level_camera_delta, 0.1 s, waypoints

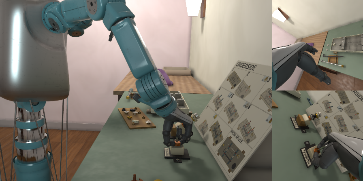R 131 305 688, 0 100 0, 90 0 44, 7, tips 18 31 106, 18 61 108, 6 45 63. L -95 -16 1360, 0 100 0, -72 0 -70, 96, tips 15 12 123, 21 -106 124, 4 -106 125. Base. Camera 332, 0 19 98, 100 -2 0

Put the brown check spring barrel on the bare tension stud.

R500502500500500500493t500503498i501494498m500500500 B500501500
